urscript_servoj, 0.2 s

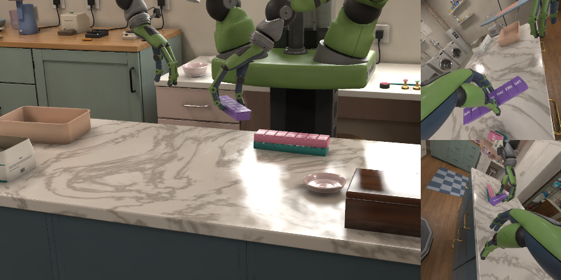R joints 44 20 34 121 12 28 -87, 519 -280 132, 0 0 -100, 50 87 0, 65, tips 19 27 147, 23 107 144, 6 107 144. L joints 14 50 40 98 -60 26 3, 660 12 112, 0 0 -100, -60 80 0, 40, tips 21 -34 147, 25 -89 145, 6 -88 143. Torso joints 518. Camera 2173 509 540, -89 -34 -31, -35 94 -3
servoj([0.7763, 0.3564, 0.5921, 2.1178, 0.2046, 0.4805, -1.5156]) # right
rq_move(114) # right
set_thumb([0.019, 0.027, 0.147]) # right
set_index([0.023, 0.107, 0.144]) # right
set_middle([0.006, 0.107, 0.144]) # right
servoj([0.2432, 0.8757, 0.6964, 1.7178, -1.0481, 0.4539, 0.0586]) # left
rq_move(170) # left
set_thumb([0.021, -0.034, 0.147]) # left
set_index([0.025, -0.089, 0.145]) # left
set_middle([0.006, -0.088, 0.143]) # left
set_torso([0.518])

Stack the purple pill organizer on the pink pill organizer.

servoj([0.7754, 0.3557, 0.5921, 2.1177, 0.2043, 0.4805, -1.5149]) # right
rq_move(113) # right
set_thumb([0.020, 0.027, 0.146]) # right
set_middle([0.006, 0.106, 0.144]) # right
servoj([0.0467, 0.6802, 0.3228, 1.8566, -1.2531, 0.2652, 0.6641]) # left
rq_move(201) # left
set_thumb([0.021, -0.040, 0.146]) # left
set_index([0.025, -0.083, 0.145]) # left
set_middle([0.006, -0.085, 0.143]) # left
